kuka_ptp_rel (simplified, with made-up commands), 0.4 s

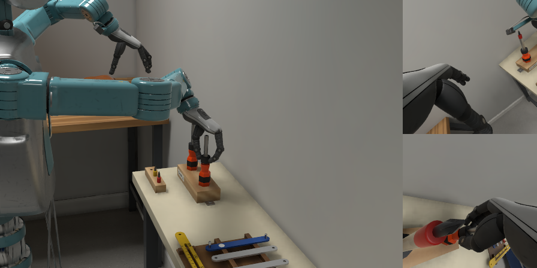R joints 92 8 -96 75 55 -105 108, 560 -101 122, -10 -13 -99, 70 -71 2, 25, tips 15 28 124, 24 68 125, 6 68 125. L joints 126 67 -97 135 78 -82 69, 421 247 291, 0 0 -100, -100 0 0, 96, tips 15 12 123, 21 -106 124, 4 -106 125. Torso joints 320. Base. Camera 91 -1351 705, 32 88 -36, 94 -33 3

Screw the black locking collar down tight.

R: PTP_REL {A1 0.30, A2 18.80, A3 -0.40, A4 20.99, A5 -6.51, A6 29.26, A7 -30.78}
R: GRIP(29.2)
R: SET_thumb({thumb_x 0.0, thumb_y -1.9, thumb_z 0.0})
R: SET_middle({middle_x 0.2, middle_y -0.6, middle_z 0.0})
L: PTP_REL {A1 -0.05, A2 0.13, A3 -0.03, A4 -0.06, A5 -0.03, A6 0.09, A7 -0.15}
